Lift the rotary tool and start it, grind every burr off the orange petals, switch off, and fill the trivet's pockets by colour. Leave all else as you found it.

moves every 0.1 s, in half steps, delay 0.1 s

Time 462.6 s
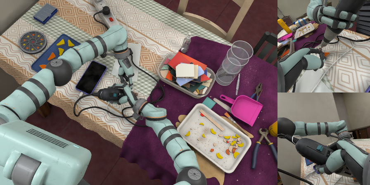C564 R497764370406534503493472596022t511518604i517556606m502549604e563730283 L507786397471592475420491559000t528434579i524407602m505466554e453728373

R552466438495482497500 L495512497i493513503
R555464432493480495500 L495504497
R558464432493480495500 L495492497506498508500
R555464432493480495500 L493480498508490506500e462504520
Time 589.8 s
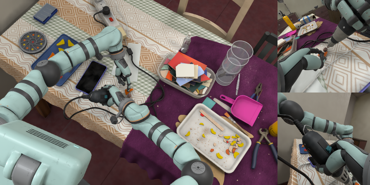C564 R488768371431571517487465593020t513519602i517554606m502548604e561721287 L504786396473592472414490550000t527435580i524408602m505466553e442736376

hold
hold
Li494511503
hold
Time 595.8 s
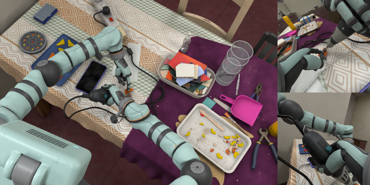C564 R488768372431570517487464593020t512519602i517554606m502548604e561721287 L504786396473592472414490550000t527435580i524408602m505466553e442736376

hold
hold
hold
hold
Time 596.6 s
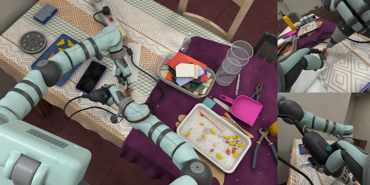C564 R488768372431570517487464593020t513519602i517554606m502548604e561721287 L504786396473592472414490550000t527435580i524408602m505466553e442736376

hold
hold
Li494512503
hold
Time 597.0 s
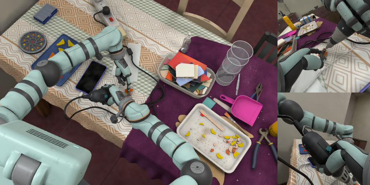C564 R488768372431570517487464593020t513519602i517554606m502548604e561721287 L504786396473592472414490550000t527435580i524408602m505466553e442736376

hold
Li493513503
hold
hold
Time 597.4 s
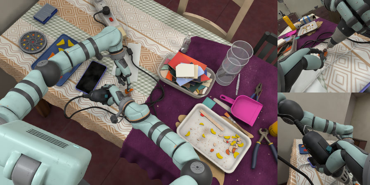C564 R488768372431570517487464593020t513519602i517554606m502548604e561721287 L504786396473592472414490550000t527435580i524408602m505466553e442736376

hold
hold
hold
hold
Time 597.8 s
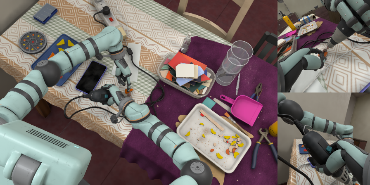C564 R488768372431570517487464593020t513519602i517554606m502548604e561721287 L504786396473592472414490550000t527435580i524408602m505466553e442736376

hold
hold
hold
hold
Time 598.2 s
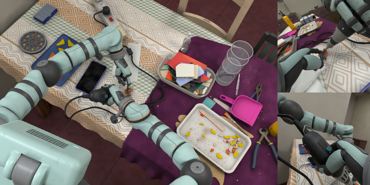C564 R488768372431570517487464593020t513519602i517554606m502548604e561721287 L504786396473592472414490550000t527435580i524408602m505466553e442736376

hold
Li494512503
hold
R503494497
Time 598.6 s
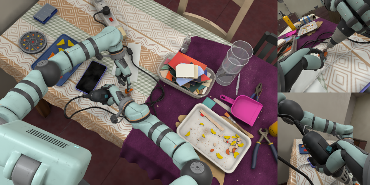C564 R488768372431570517487464593020t513519602i517554606m502548604e561721287 L504786396473592472414490550000t527435580i524408602m505466553e442736376

R508488494
R511486491
R512484490
R511488491 Li493511503
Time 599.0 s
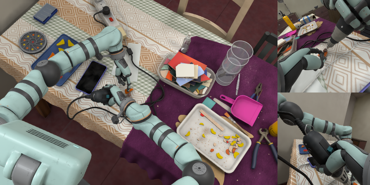C564 R489767371431570517487464593020t513519602i517554606m502548604e562720286 L504786396473592472414490550000t527435580i524408602m505466553e442736376

R505492496
hold
R500496500
hold
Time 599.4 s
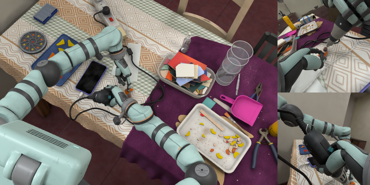C564 R490766370431570517487464593020t512519602i517554606m502548604e563719285 L504786396473592472414490550000t527435580i524408602m505466553e442736376

hold
hold
R502494499499498498500
R503492497496496495500 Li493511504
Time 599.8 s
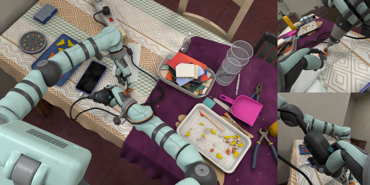C564 R490766370431570517486465593020t512519602i517554606m502549604e563718285 L504786396473592472414490550000t527435580i524408602m505466553e442736376

R506488495493492495500
R508486494492490494500
R506488495494492492500 Li493510503
R505490496495494494500
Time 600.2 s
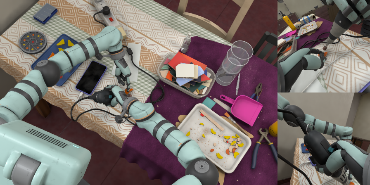C564 R491764368432573511481469593020t512519602i517554606m502549604e563712287 L504786396473592472414490550000t527435580i524408602m505466553e442736376

hold
hold
hold
hold
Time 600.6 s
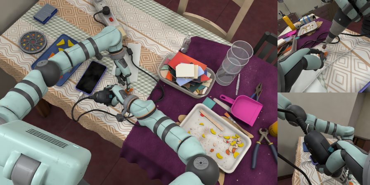C564 R491763368434575507477471593020t512519602i517554606m502549604e562708288 L504786396473592472414490550000t527435580i524408602m505466553e442736376

hold
R497504500500500497500
R490510501502498496500 Li493510502
R488510502502498496500
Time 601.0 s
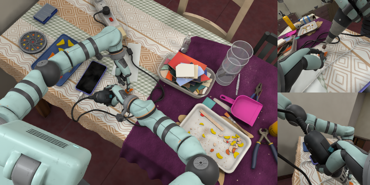C564 R491765368435575507477471593020t512519602i517554606m502549604e561709289 L504786396473592472414490550000t527435580i524408602m505466553e442736376

R490508503
R494504502 Li493512502
R497500503
R498498501
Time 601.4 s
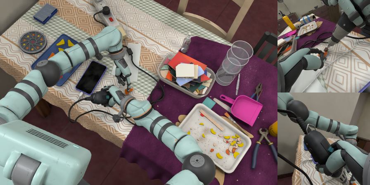C564 R489767369436576507476471593020t512519602i517554606m502549604e560710290 L504786396473592472414490550000t527435580i524407601m505466553e442736376

Li493513503
R500496500 Li493512503
R500496500
hold
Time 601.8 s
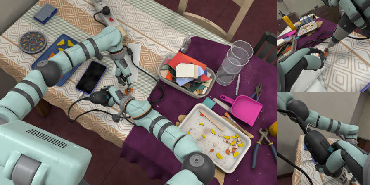C564 R488767369436576507476471593020t513519602i517554606m502549604e560711290 L504786396473592472414490550000t527435580i524408601m505466553e442736376

hold
hold
Li493511504
R501494502
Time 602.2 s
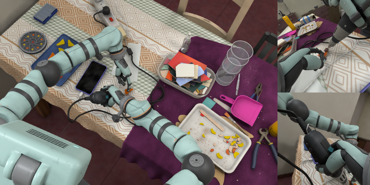C564 R488767369436576507476471593020t513519602i517554606m502549604e560711290 L504786396473592472414490550000t527435580i524408601m505466553e442736376

R500494503 Li493512504
R500494503499502498500 Li493512504
Li493511504
hold
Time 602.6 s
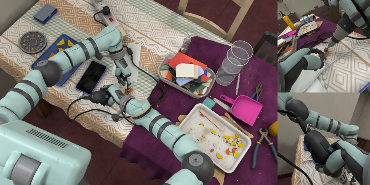C564 R488767369436576507477471593020t513519602i517554606m502549604e560710291 L504786396473592472414490550000t527435580i524408602m505466553e442736376

hold
Li493510503
hold
hold
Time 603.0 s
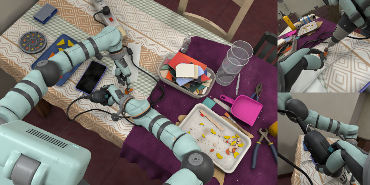C564 R488767369436577507477472593020t513519602i517554606m502549604e559710291 L504786396473592472414490550000t527435580i524407602m505466553e442736376

hold
hold
hold
R503496500
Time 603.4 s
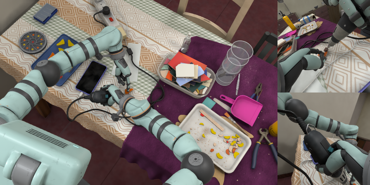C564 R488767369436577507477472593020t513519602i517554606m502549604e559710291 L504786396473592472414490550000t527435580i524407602m505466553e442736376

Li493510502
hold
hold
Li493511502
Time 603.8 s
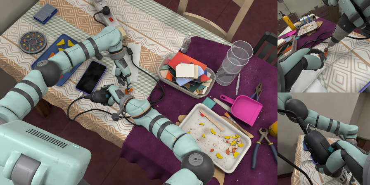C564 R488767370436577507477472593020t513519602i517554606m502549604e560710291 L504786396473592472414490550000t527435580i524407602m505466553e442736376

hold
Li493512503
hold
Li493513503
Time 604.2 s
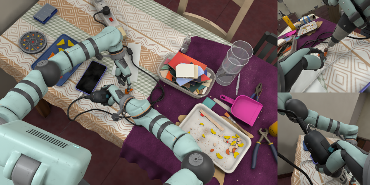C564 R488767369436577507477471593020t513519602i517554606m502549604e560710291 L504786396473592472414490550000t527435580i524408601m505466553e442736376

hold
R501496502
hold
Li493512504
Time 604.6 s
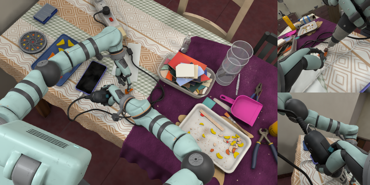C564 R488767370436577507477471593020t513519602i517554606m502549604e559710291 L504786396473592472414490550000t527435580i524408601m505466553e442736376

hold
hold
Li493512504
hold
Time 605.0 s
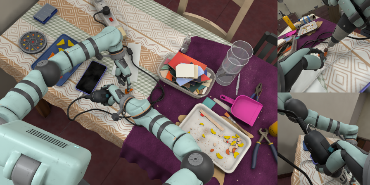C564 R488767370436577507477472593020t513519602i517554606m502549604e559710291 L504786396473592472414490550000t527435580i524408602m505466553e442736376

hold
hold
hold
hold
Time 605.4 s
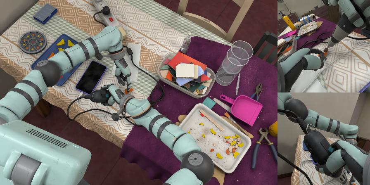C564 R488767370436577507477472593020t513519602i517554606m502549604e559710291 L504786396473592472414490550000t527435580i524408602m505466553e442736376

hold
hold
Li493511503
hold
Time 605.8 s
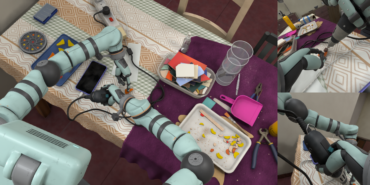C564 R488767370436577507477472593020t513519602i517554606m502549604e559710291 L504786396473592472414490550000t527435580i524408602m505466553e442736376

R501496502
hold
hold
hold
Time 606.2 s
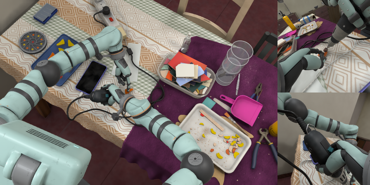C564 R488767370436577507477472593020t513519602i517554606m502549604e559710291 L504786396473592472414490550000t527435580i524408602m505466553e442736376

hold
hold
hold
hold
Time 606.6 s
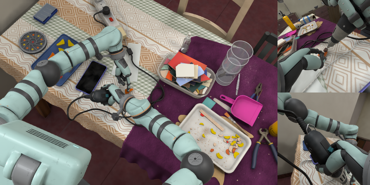C564 R488767370436577507477472593020t513519602i517554606m502549604e559710291 L504786396473592472414490550000t527435580i524408602m505466553e442736376

hold
R503496500
hold
R503496503 Li493512502
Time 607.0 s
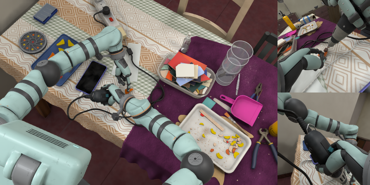C564 R489767370436577507477472593020t513519602i517554606m502549604e559710291 L504786396473592472414490550000t527435580i524408602m505466553e442736376

hold
hold
Li493513503
hold
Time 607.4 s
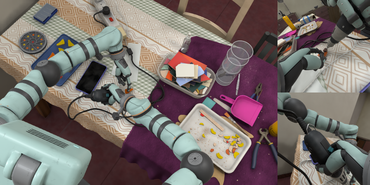C564 R489767370436577507477472593020t513519602i517554606m502549604e559710291 L504786396473592472414490550000t527435580i524408601m505466553e442736376

hold
hold
hold
hold
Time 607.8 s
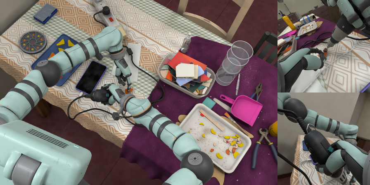C564 R489767370436577507477472593020t513519602i517554606m502549604e559710291 L504786396473592472414490550000t527435580i524408601m505466553e442736376

Li493513504
hold
hold
hold
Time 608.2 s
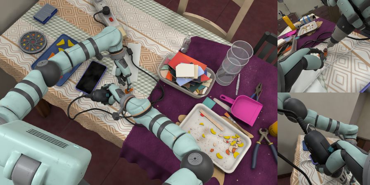C564 R489767370436577507477472593020t513519602i517554606m502549604e559710291 L504786396473592472414490550000t527435580i524408602m505466553e442736376

Li493512504
hold
R501496502
hold
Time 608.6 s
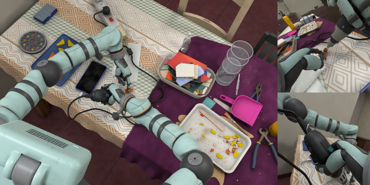C564 R489767371436577507477472593020t513519602i517554606m502549604e559710291 L504786396473592472414490550000t527435580i524408602m505466553e442736376

Li493512503
Li493511503
hold
Li493512503
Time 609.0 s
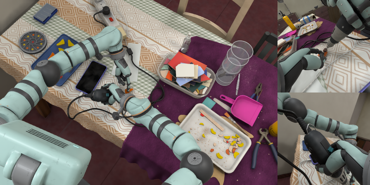C564 R489767371436577507477472593020t513519602i517554606m502548604e559710291 L504786396473592472414490550000t527435580i524408602m505466553e442736376

hold
hold
hold
hold
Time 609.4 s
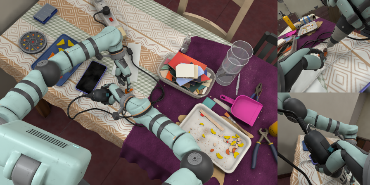C564 R489767371436577507477472593020t513519602i517554606m502549604e559710291 L504786396473592472414490550000t527435580i524408602m505466553e442736376

hold
hold
hold
hold
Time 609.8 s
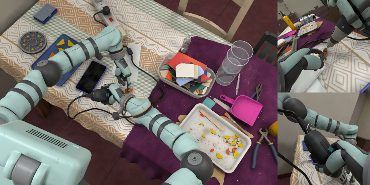C564 R489767371436577507477472593020t513519602i517554606m502549604e559710291 L504786396473592472414490550000t527435580i524408602m505466553e442736376

R501496502
hold
hold
hold
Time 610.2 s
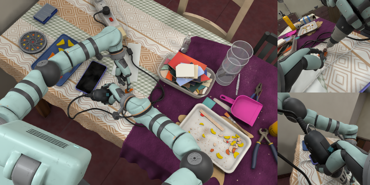C564 R489767371436577508477472593020t513519602i517554606m502549604e559710291 L504786396473592472414490550000t527435580i524408602m505466553e442736376

hold
hold
hold
hold
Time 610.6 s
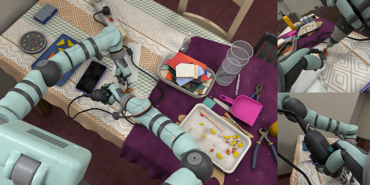C564 R489767371436577507477472593020t513519602i517554606m502548604e559710291 L504786396473592472414490550000t527435580i524408602m505466553e442736376

hold
Li493512502
R503496500
hold
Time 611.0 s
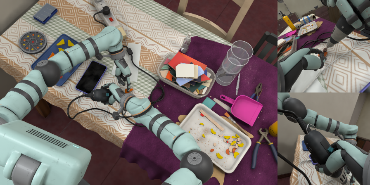C564 R489767371436577507477472593020t513519602i517554606m502548604e559710291 L504786396473592472414490550000t527435580i524408602m505466553e442736376

Li493512503
Li493511503
hold
hold
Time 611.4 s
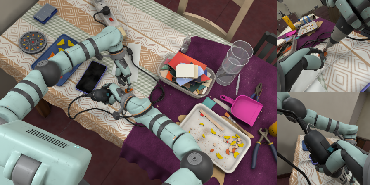C564 R489767371436577508477472593020t513519602i517554606m502549604e559710291 L504786396473592472414490550000t527435580i524408601m505466553e442736376

Li493511504
hold
Li493512504
Li493513504
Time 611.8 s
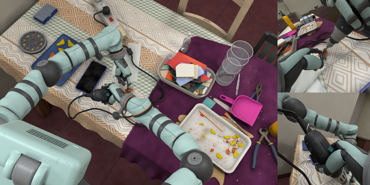C564 R489767371436577507477472593020t513519602i517554606m502549604e559710291 L504786396473592472414490550000t527435580i524407602m505466553e442736376

hold
hold
hold
hold
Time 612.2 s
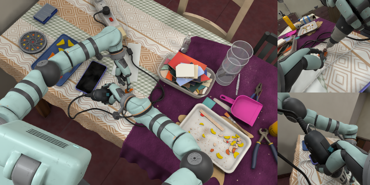C564 R489767371436577507477472593020t513519602i517554606m502548604e559710291 L504786396473592472414490550000t527435580i524408602m505466553e442736376

hold
hold
Li493512503
hold
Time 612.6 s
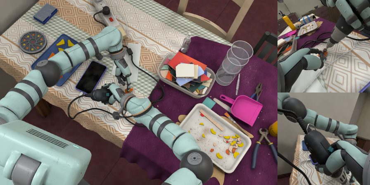C564 R489767371436577507477472593020t513519602i517554606m502548604e559710291 L504786396473592472414490550000t527435580i524408602m505466553e442736376

R501496502
hold
hold
hold
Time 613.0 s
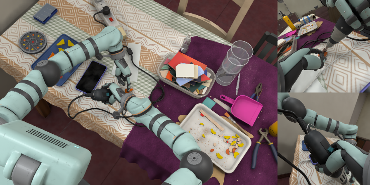C564 R489767371436577508477472593020t513519602i517554606m502548604e559710291 L504786396473592472414490550000t527435580i524408602m505466553e442736376

hold
hold
hold
hold
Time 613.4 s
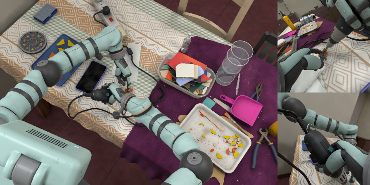C564 R489767371436577507477472593020t513519602i517554606m502548604e559710291 L504786396473592472414490550000t527435580i524408602m505466553e442736376

hold
hold
Li493512502
R501496502
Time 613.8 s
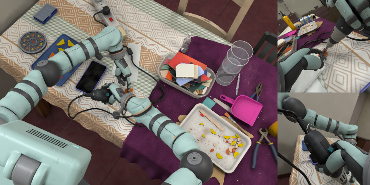C564 R489767371436577507477472593020t513519602i517554606m502548604e559710291 L504786396473592472414490550000t527435580i524408602m505466553e442736376

hold
Li493514503
hold
hold
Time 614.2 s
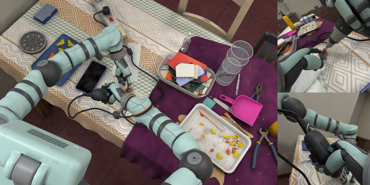C564 R489767371436577507477472593020t513519602i517554606m502548604e559710292 L504786396473592472414490550000t527435580i524408601m505466553e442736376

R500496500500502500500
hold
hold
R501496502 Li493513504
